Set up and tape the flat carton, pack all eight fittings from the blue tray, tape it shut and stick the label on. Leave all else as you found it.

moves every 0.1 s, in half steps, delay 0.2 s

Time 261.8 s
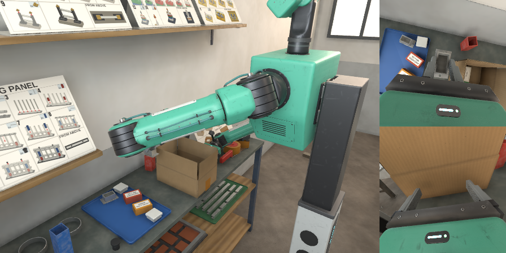C522 R515685576440521422421499561110e627626605 L454646539454583532558501582031e453583431

L585504572e516528598
L580514566500504500500e521528592
L571526558e524530579
L550554536e525538552
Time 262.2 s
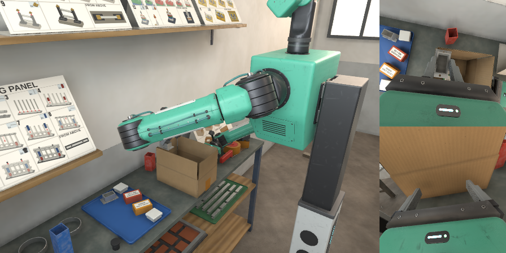C522 R515685576440521422421499561110e627626605 L471645554455583533559500580031e455587450

L527580517e527546527
L510600502e526548507
L503606497e525548502
L497600500e524542504
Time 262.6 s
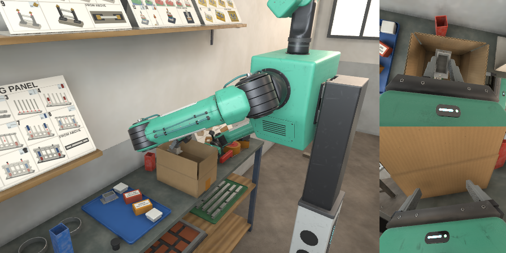C522 R515685576440521422421499561110e627626605 L480658561455583533560501580031e460595462

L494588502500502500500e522536505
L489572506e521528506
L489558506500500500510e518524509
L493532501500500500509e511512507
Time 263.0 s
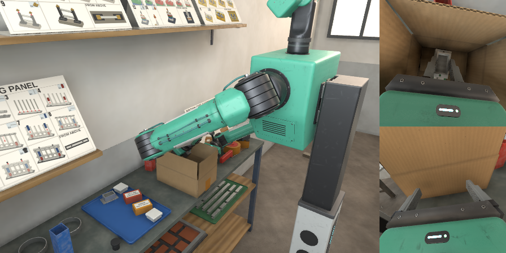C522 R515685576440521422421499561110e627626605 L479679562456583533561500580031e466604463

L499510498
hold
L502490499
L502454499
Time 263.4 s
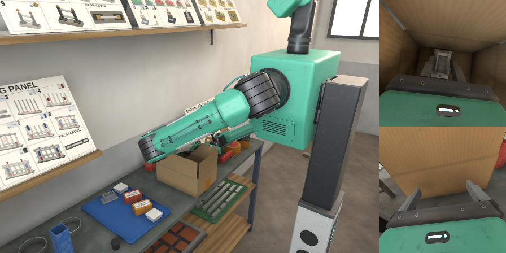C522 R515685576440521422421499561110e627626604 L478685563455583533561501580040e468607464

L499414498501500502503e475464495
L500394497e471454496
L503392497500500500515e472454497
L506394495e476454499
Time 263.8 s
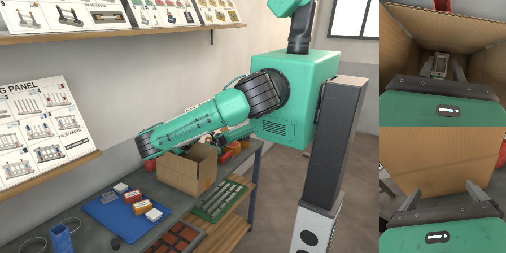C522 R515685576440521422421499561110e627626604 L478673563455583534561500579043e465604463

L507398489499498498511e477456498
L497412477499492496500e480462488
L481432461496484493500e481470477
L456456443495472488500e483476460
